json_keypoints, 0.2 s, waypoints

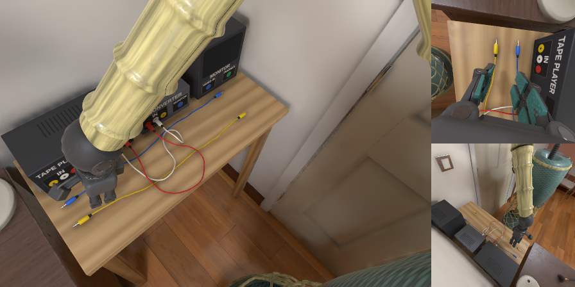R 644 147 90, 22 13 -97, 95 -24 18, 44. Camera 326 152 679, 34 -42 -84, -68 -73 9
{"arm": {"points": [618.0, 131.2, 205.7, 613.4, 155.1, 83.9, 674.8, 139.4, 95.5]}}

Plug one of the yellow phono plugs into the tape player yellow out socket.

{"arm": {"points": [615.2, 156.5, 196.7, 604.7, 175.0, 74.3, 667.8, 167.8, 84.7]}}
